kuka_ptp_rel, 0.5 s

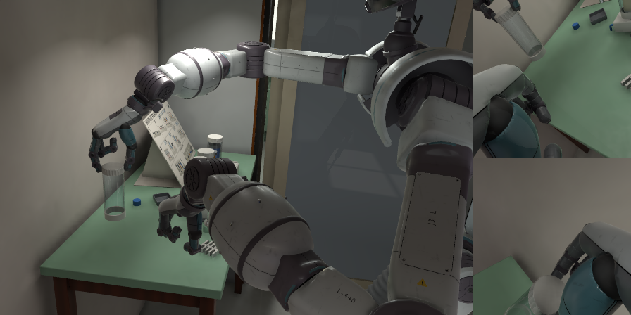R joints 112 25 -96 91 63 -57 49, 810 75 244, 1 0 -100, 90 44 1, 33, tips 21 21 153, 22 94 155, 9 56 78. L joints 36 60 -24 129 55 -67 15, 561 250 133, 0 0 -100, -85 53 0, 18, tips 24 -31 133, 25 -86 136, 9 -54 93. Torso joints 496. Base. Camera 315 1028 663, 15 -93 -34, -98 -18 6

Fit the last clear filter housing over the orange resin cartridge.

R: PTP_REL {A1 2.59, A2 13.09, A3 2.73, A4 8.03, A5 14.87, A6 2.65, A7 -24.68}
R: GRIP(18.3)
L: PTP_REL {A1 0.00, A2 -0.04, A3 -0.05, A4 0.04, A5 -0.08, A6 -0.05, A7 0.05}
L: GRIP(18.3)
